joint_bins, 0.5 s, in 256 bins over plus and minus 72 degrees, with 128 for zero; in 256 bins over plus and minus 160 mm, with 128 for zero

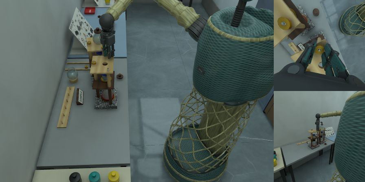R joints 140 70 39 118 -78 -81 -164, 608 -431 1096, 0 0 -100, -40 92 0, 27. Torso joints 715. Base. Camera 993 786 1972, -32 -65 -69, -91 42 2

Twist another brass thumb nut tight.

130 127 125 128 129 129 185 1 127 128 128 128
